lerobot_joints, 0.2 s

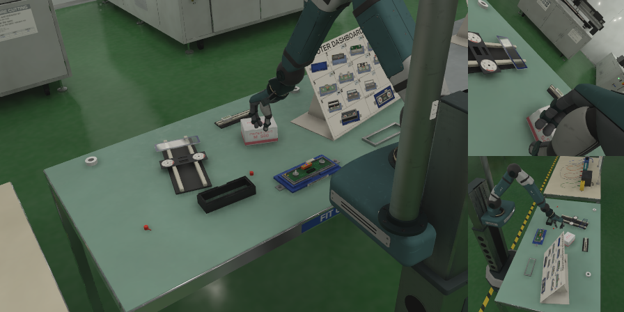R joints -9 32 119 -8 0, 582 99 113, 0 0 -100, 99 16 0, 17, tips 15 30 124, 23 62 126, 6 63 126. Torso joints 662. Base. Camera -541 749 871, 75 -36 -56, -48 -88 -7
{"j1.pos": -9.1, "j2.pos": 32.1, "j3.pos": 118.6, "j4.pos": -7.6, "j5.pos": 0.1, "grip.pos": 18, "thumb_x.pos": 14.8, "thumb_y.pos": 30.4, "thumb_z.pos": 124.3, "index_x.pos": 23.4, "index_y.pos": 62.4, "index_z.pos": 125.7, "middle_x.pos": 6.4, "middle_y.pos": 63.3, "middle_z.pos": 125.7, "t1.pos": 661.7, "forward.pos": 0.0, "left.pos": 0.0, "turn_left.pos": 0.0}

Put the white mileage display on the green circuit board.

{"j1.pos": -9.2, "j2.pos": 31.9, "j3.pos": 118.9, "j4.pos": -7.7, "j5.pos": 0.1, "grip.pos": 18, "thumb_x.pos": 14.8, "thumb_y.pos": 30.0, "thumb_z.pos": 124.3, "index_x.pos": 23.4, "index_y.pos": 62.3, "index_z.pos": 125.7, "middle_x.pos": 6.5, "middle_y.pos": 63.3, "middle_z.pos": 125.9, "t1.pos": 661.7, "forward.pos": 46.3, "left.pos": 1.7, "turn_left.pos": 4.4}
